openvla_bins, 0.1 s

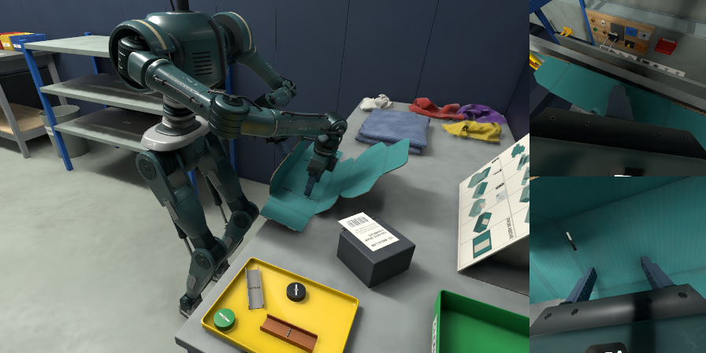R 149 26 979, -19 80 57, 44 -45 78, 79. L 79 -58 1053, 39 91 -14, 60 -13 79, 0. Base. Camera 1341, 0 -86 -50

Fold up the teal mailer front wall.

128 128 128 128 128 128 185 137 131 126 128 127 129 0 128 128 128
